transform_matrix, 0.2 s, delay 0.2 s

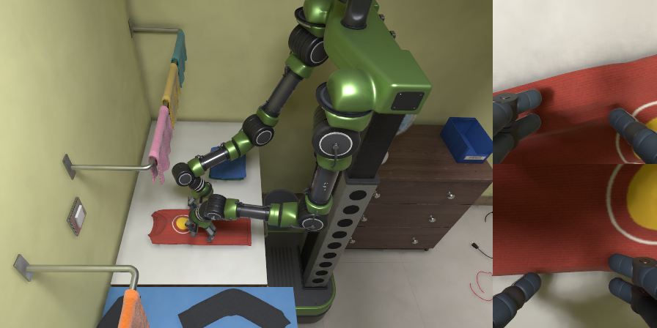R 468 3 830, 1 -1 -100, 100 5 1, 57, tips 0 -38 145, 12 37 146, -12 37 146. L 468 137 830, 0 0 -100, 94 -34 0, 58, tips 0 38 146, 12 -36 147, -12 -37 147. Base. Camera 355 887 2075, -5 -68 -73, -100 2 5
right matrix: -0.053 0.999 0.006 0.468 0.999 0.053 -0.006 0.003 -0.007 0.006 -1.000 0.830; gripper: 0.057; thumb: 0.000 -0.038 0.145; index: 0.012 0.037 0.146; middle: -0.012 0.037 0.146
left matrix: 0.344 0.939 -0.002 0.468 0.939 -0.344 0.001 0.137 0.001 -0.003 -1.000 0.830; gripper: 0.058; thumb: 0.000 0.038 0.146; index: 0.012 -0.036 0.147; middle: -0.012 -0.037 0.147
base: 0.000 0.000 0.000

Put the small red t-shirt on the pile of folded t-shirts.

right matrix: -0.062 0.998 0.005 0.468 0.998 0.062 0.001 0.007 0.001 0.005 -1.000 0.820; gripper: 0.058
left matrix: 0.344 0.939 -0.002 0.467 0.939 -0.344 0.001 0.138 0.000 -0.003 -1.000 0.819; index: 0.012 -0.037 0.147
